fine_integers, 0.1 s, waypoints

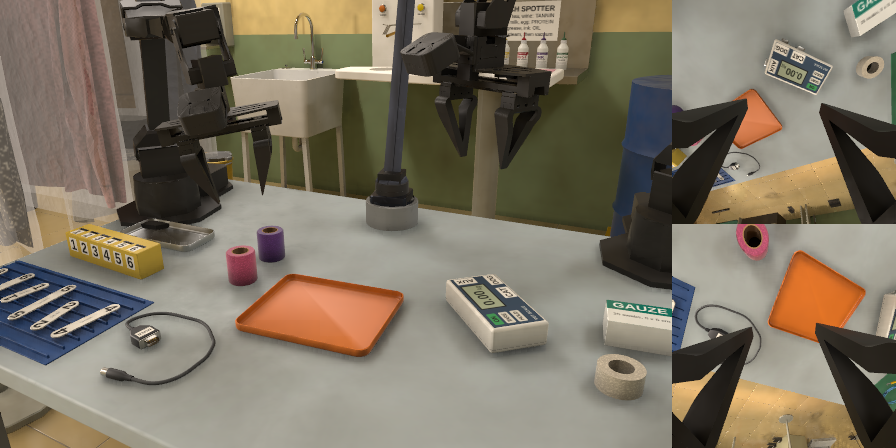R 388 -103 176, -6 14 -99, -39 91 15, 57. L 314 193 224, 0 -2 -100, 63 78 -2, 66. Camera 1005 264 397, -87 -33 -36, -34 94 -3
38802,-10319,17647,6261,-30389,-2291,5700,31389,19347,22425,10382,29557,-326,6600

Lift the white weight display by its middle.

40493,-11679,16766,7266,-30242,-2727,5201,31627,19559,21128,13564,28027,-583,6600
